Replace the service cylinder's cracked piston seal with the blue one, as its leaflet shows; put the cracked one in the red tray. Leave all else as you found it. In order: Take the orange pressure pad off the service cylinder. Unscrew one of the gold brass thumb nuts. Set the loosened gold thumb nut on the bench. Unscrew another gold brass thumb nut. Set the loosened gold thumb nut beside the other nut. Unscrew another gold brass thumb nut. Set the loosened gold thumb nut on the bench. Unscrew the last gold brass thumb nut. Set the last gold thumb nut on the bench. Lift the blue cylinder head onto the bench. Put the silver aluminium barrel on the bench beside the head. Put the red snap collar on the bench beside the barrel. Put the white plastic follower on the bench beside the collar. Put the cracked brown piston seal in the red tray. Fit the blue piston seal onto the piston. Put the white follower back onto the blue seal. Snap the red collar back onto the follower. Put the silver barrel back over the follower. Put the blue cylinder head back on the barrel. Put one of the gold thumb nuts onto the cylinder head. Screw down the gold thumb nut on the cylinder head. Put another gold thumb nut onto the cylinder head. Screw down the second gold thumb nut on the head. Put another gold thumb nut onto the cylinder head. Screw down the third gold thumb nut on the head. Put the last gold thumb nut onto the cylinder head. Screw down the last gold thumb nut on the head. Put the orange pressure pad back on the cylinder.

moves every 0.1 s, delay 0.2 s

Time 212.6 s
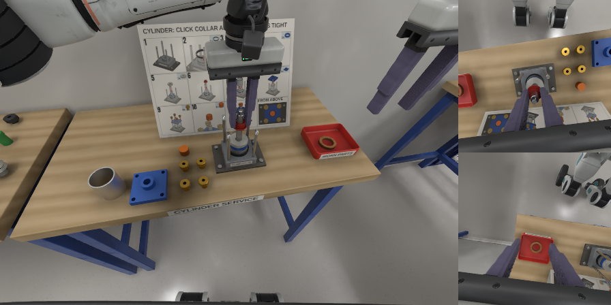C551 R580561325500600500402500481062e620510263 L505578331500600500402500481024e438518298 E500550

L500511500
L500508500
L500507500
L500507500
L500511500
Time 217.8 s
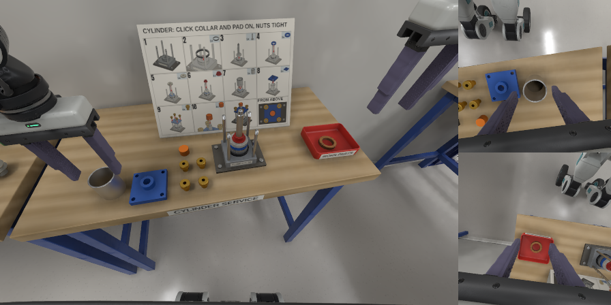C551 R580560325500600500402500481062e620510263 L426588303500600500402500481074e369530256 E500550

hold
L500506500
L500513500
L500520499
L500523499
L500519500
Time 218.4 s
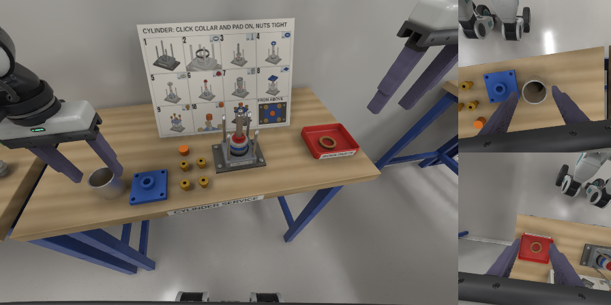C551 R580560325500600500402500481062e620510263 L426590303500600500402500481074e369531256 E500550

L500512500
L500505500
hold
hold
L500500500500500500460
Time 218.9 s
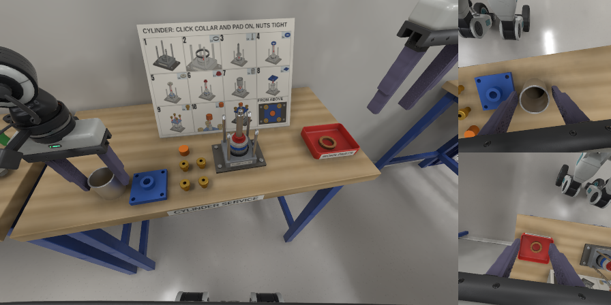C551 R580560325500600500402500481062e620510263 L426599303500600500402500481074e368533255 E500550

L500500500500500500460
L500500500500500500460
L500500500500500500460
L500500500500500500490
L500500500500500500490
L500500500500500501490
hold
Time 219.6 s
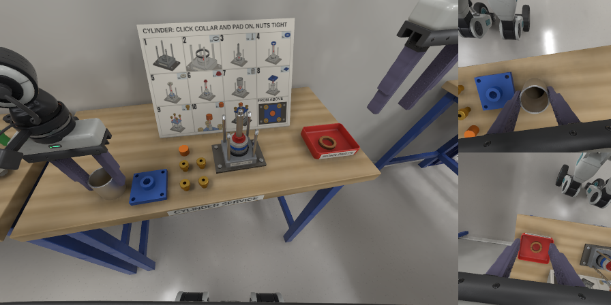C551 R580560325500600500402500481062e620510263 L426600303500600500402500481056e368533255 E500550

hold
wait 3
L500495500
L501489501
L507479503e504490507
L515470505e508485514
